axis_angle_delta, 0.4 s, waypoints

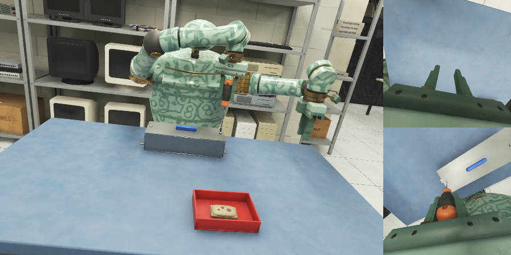R 416 128 234, 0 0 -100, -29 -96 0, 31. L 520 399 150, -1 0 -100, 100 -1 -1, 36. Base. Camera 1376 -26 463, -93 4 -36, 0 99 12

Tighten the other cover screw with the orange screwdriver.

right position: 0.1 -0.4 0.0; rotation: 0.00 0.00 1.00 51.3; gripper: 0.0
left position: 0.0 0.0 0.0
base: 0.0 0.0 0.0
